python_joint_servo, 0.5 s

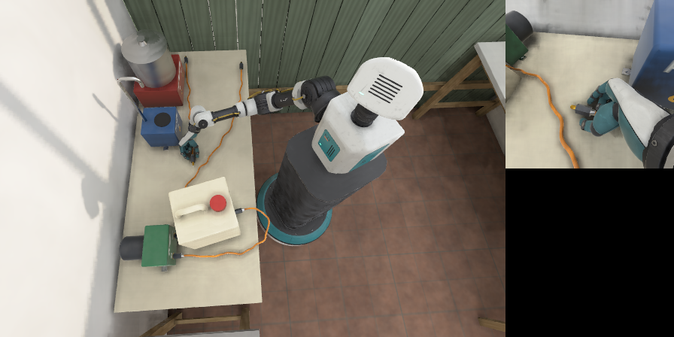R joints 13 36 79 64 -58 22, 511 -381 838, 6 66 -75, 93 -32 -20, 21, tips 15 21 124, 16 71 125, 6 43 74, -10 40 66, -21 39 60. Torso joints 396. Base. Camera 490 207 2021, -18 -31 -93, -89 46 2
arm.servo_j([0.232, 0.631, 1.371, 1.108, -1.020, 0.387])
arm.gripper.move(0.021)
arm.move_thumb(0.015, 0.021, 0.124)
arm.move_index(0.016, 0.071, 0.125)
arm.move_middle(0.006, 0.043, 0.074)
arm.move_ring(-0.010, 0.040, 0.066)
arm.move_little(-0.021, 0.039, 0.060)
torso.move(0.396)
base.move(0.000, 0.000, 0.000)

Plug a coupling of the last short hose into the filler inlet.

arm.servo_j([0.230, 0.626, 1.362, 1.106, -1.019, 0.381])
arm.gripper.move(0.016)
arm.move_thumb(0.015, 0.025, 0.124)
arm.move_index(0.015, 0.068, 0.125)
arm.move_little(-0.020, 0.039, 0.060)
